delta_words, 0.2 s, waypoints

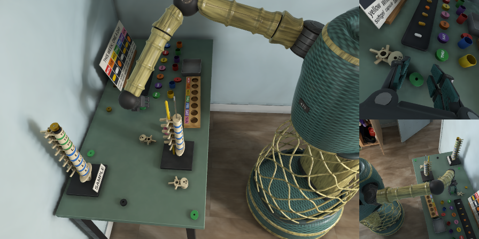R -269 1030 981, 7 76 64, 100 -1 -10, 53. Base. Camera 1063, -5 77 64, 100 7 0

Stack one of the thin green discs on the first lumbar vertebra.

R down 2 tipaway 0
